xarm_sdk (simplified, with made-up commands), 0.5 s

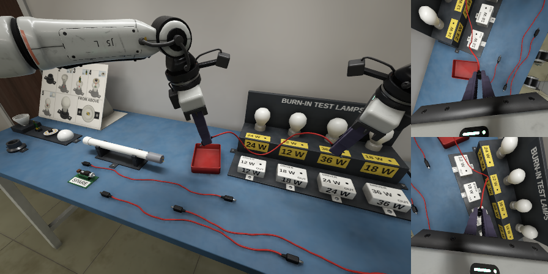R 600 -222 174, 36 10 -93, 81 -53 25, 12. L 568 114 175, 23 -20 -95, -91 -39 -14, 12. Base. Camera 157 20 453, 82 19 -55, 22 -97 0
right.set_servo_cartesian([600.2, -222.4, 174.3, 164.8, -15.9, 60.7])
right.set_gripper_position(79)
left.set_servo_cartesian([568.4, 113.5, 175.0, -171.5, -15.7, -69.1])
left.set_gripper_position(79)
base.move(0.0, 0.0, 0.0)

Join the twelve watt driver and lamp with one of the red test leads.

right.set_servo_cartesian([635.0, -219.9, 186.4, 165.6, -34.6, 49.9])
right.set_gripper_position(0)
left.set_servo_cartesian([598.2, 47.9, 170.9, -171.7, -33.9, -62.7])
left.set_gripper_position(0)
base.move(0.1, 0.0, 0.0)
